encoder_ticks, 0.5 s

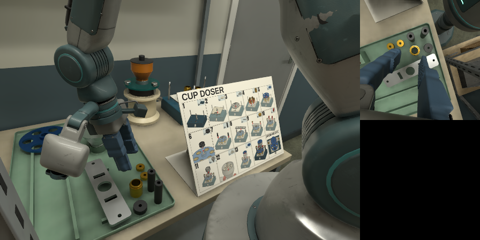R joints -29 29 126 -10 37 -15, 372 163 130, -13 -19 -97, -79 61 -1, 44. Torso joints 255. Base. Camera 1 276 483, 70 -50 -50, -54 -84 8
1715,2381,3478,1939,2473,1880,44,255,0,0,2048

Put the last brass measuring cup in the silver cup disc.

1715,2454,3479,1919,2408,1900,44,255,0,0,2048
